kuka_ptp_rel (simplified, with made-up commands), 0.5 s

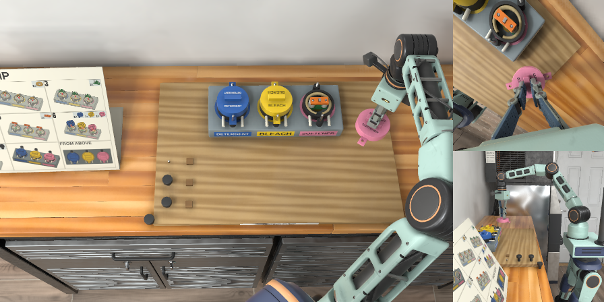R joints 54 38 53 78 -30 79 -57, 535 -207 137, -1 0 -100, 82 -57 -1, 13. Torso joints 441. Base. Camera -56 188 1239, 42 -1 -91, -1 -100 1

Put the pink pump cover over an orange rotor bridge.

PTP_REL {A1 -13.90, A2 4.89, A3 3.07, A4 -11.01, A5 -4.23, A6 7.67, A7 -15.00}
GRIP(6.0)
